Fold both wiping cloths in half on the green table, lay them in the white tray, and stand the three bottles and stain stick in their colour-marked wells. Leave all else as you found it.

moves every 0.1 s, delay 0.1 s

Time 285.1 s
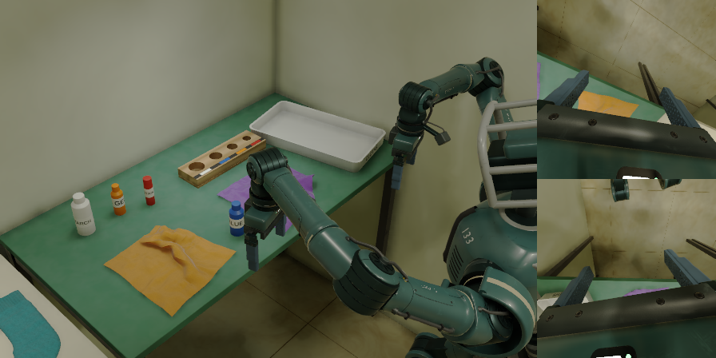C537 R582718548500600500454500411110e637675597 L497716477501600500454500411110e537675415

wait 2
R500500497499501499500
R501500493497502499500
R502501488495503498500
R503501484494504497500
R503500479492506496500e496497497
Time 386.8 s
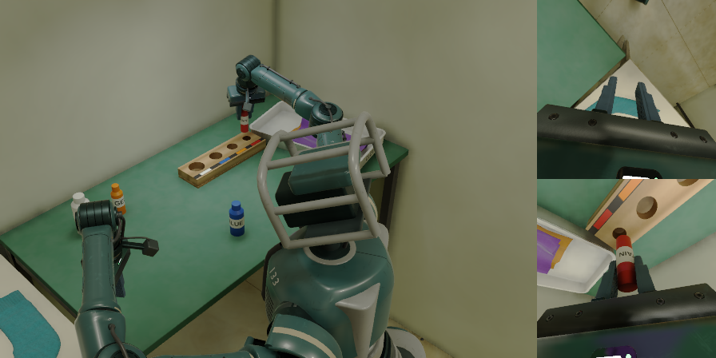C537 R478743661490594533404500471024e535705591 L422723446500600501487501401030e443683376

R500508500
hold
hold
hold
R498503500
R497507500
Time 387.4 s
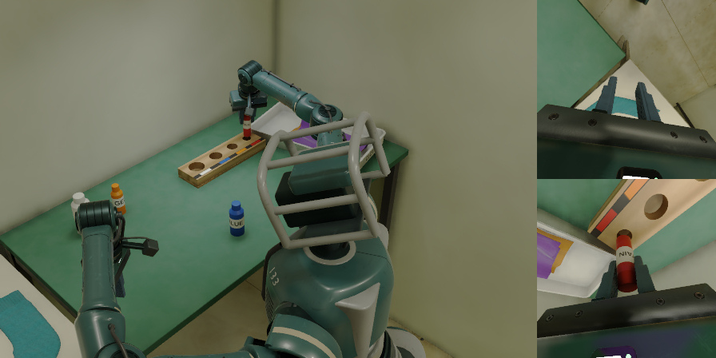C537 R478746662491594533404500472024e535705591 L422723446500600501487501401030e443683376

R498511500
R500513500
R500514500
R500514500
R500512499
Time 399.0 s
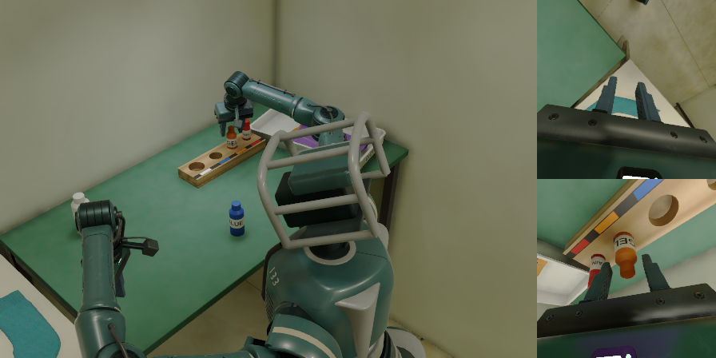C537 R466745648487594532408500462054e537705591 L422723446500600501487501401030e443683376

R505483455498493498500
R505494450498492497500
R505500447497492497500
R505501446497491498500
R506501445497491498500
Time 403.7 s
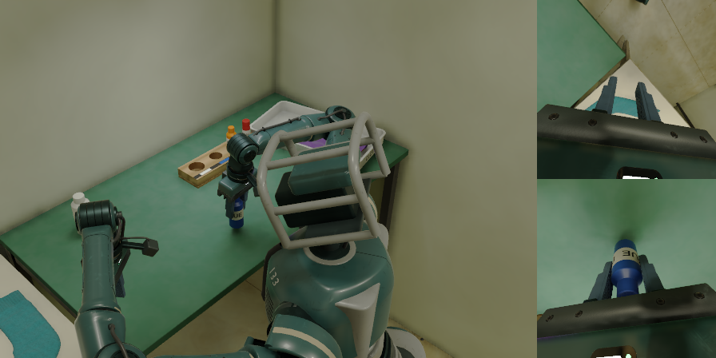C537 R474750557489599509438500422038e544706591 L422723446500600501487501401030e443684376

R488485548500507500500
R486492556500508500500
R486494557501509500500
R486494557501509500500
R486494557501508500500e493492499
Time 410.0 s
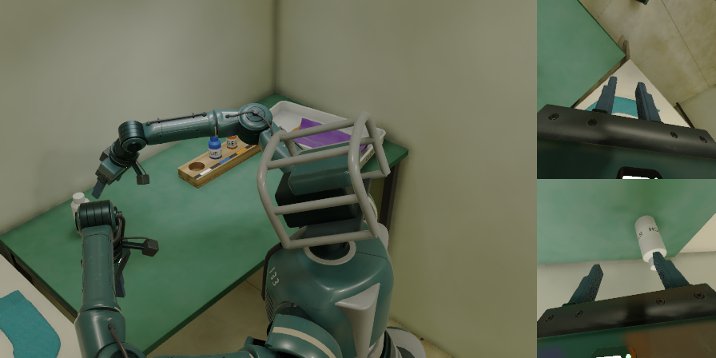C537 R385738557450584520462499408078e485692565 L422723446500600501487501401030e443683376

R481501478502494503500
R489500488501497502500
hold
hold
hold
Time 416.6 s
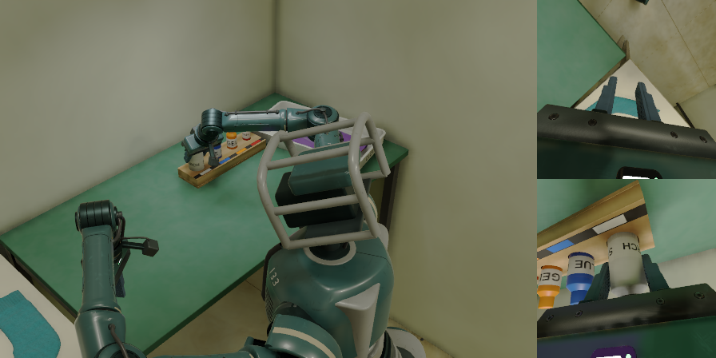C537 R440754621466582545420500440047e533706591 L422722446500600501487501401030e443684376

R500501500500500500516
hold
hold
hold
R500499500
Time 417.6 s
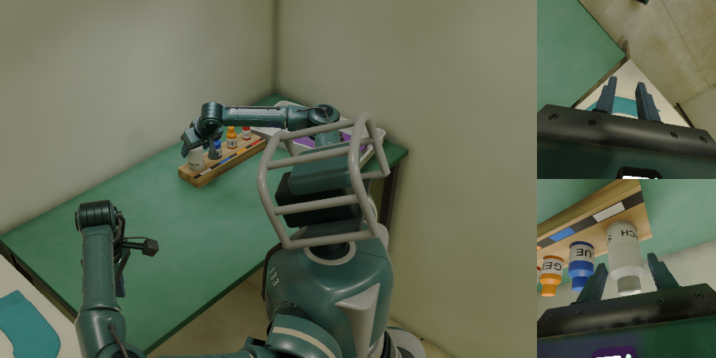C537 R440744621466582545420500440063e533704590 L422723446500600501487501401030e443684376

R508453486e504485497
R515460473
R520471464
R521480462
R520484465
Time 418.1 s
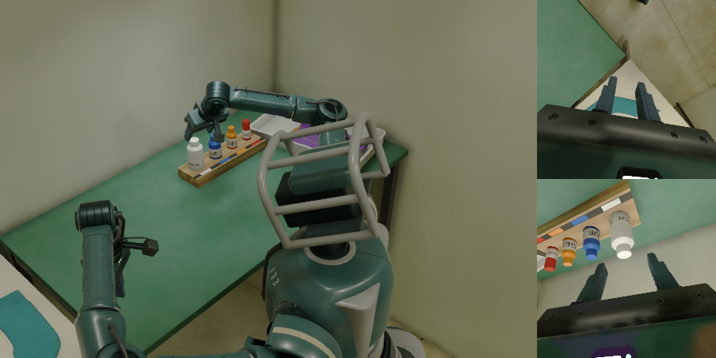C537 R447725607466582546420501439063e538701590 L422723446500600501487501401030e443683376

R515489473
R509493483
R504498492
hold
hold
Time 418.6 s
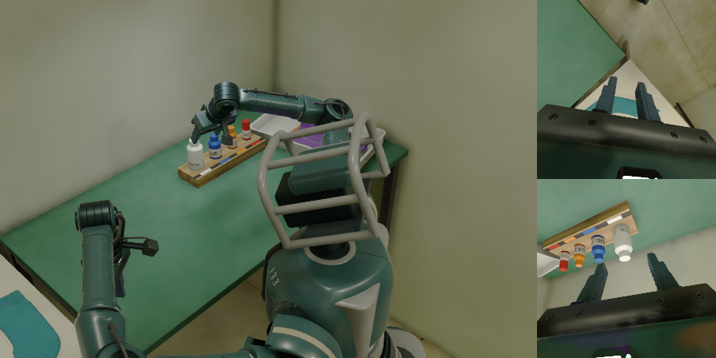C537 R452722599466582546420501440063e540701590 L422723446500600501487501401030e443684376

hold
hold
hold
hold
hold
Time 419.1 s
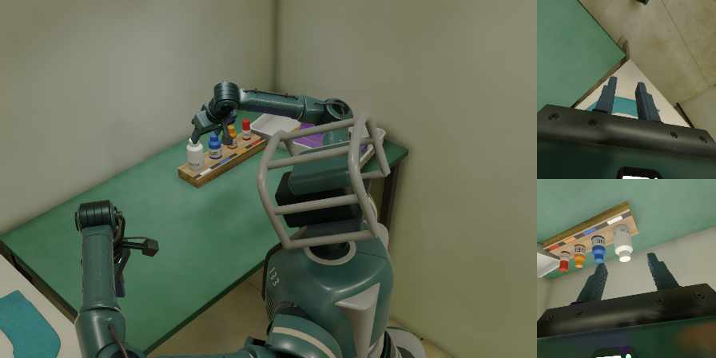C537 R452722599466582546420501440063e540701590 L422723446500600501487501401030e443683376

hold
hold
hold
hold
hold
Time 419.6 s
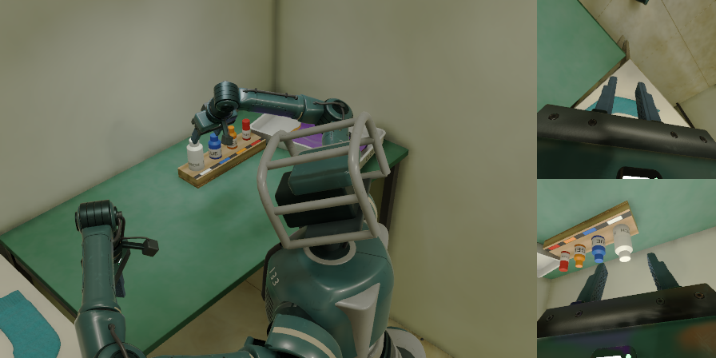C537 R452722599466582546420501440063e540701590 L422723446500600501487501401030e443683376

done
